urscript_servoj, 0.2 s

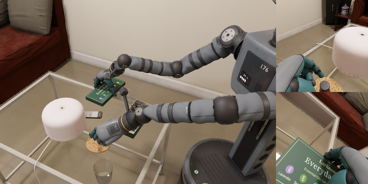R joints 34 28 0 72 0 -80 39, 534 -425 37, -2 0 -100, 65 -76 -1, 94, tips 15 -9 124, 21 100 125, 4 100 126, -13 100 122, -28 96 106. L joints 87 -13 -132 41 67 -23 117, 624 -142 68, 15 -55 -82, -97 -24 -2, 28, tips 15 -18 124, 15 -77 126, 6 -44 74, -10 -41 65, -22 -39 58. Torso joints 450. Camera 711 427 739, -30 -71 -63, -94 35 4
servoj([0.5976, 0.4820, -0.0050, 1.2647, 0.0008, -1.4022, 0.6767]) # right
rq_move(6) # right
set_thumb([0.015, -0.009, 0.124]) # right
set_index([0.021, 0.100, 0.125]) # right
set_middle([0.004, 0.100, 0.126]) # right
set_ring([-0.013, 0.100, 0.122]) # right
set_little([-0.028, 0.096, 0.106]) # right
servoj([1.5139, -0.2234, -2.3034, 0.7230, 1.1679, -0.4012, 2.0393]) # left
rq_move(181) # left
set_thumb([0.015, -0.018, 0.124]) # left
set_index([0.015, -0.077, 0.126]) # left
set_middle([0.006, -0.044, 0.074]) # left
set_ring([-0.010, -0.041, 0.065]) # left
set_little([-0.022, -0.039, 0.058]) # left
set_torso([0.450])

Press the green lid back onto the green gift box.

servoj([0.5990, 0.4793, -0.0045, 1.3945, -0.0016, -1.5338, 0.6766]) # right
rq_move(45) # right
set_thumb([0.016, 0.017, 0.127]) # right
set_index([0.021, 0.085, 0.127]) # right
set_middle([0.004, 0.090, 0.127]) # right
set_ring([-0.012, 0.097, 0.122]) # right
set_little([-0.028, 0.096, 0.107]) # right
servoj([1.5538, -0.1949, -2.2549, 0.7784, 1.1591, -0.4371, 2.0263]) # left
rq_move(168) # left
set_thumb([0.015, -0.015, 0.124]) # left
set_index([0.015, -0.080, 0.126]) # left
set_ring([-0.010, -0.040, 0.065]) # left
set_little([-0.021, -0.039, 0.059]) # left
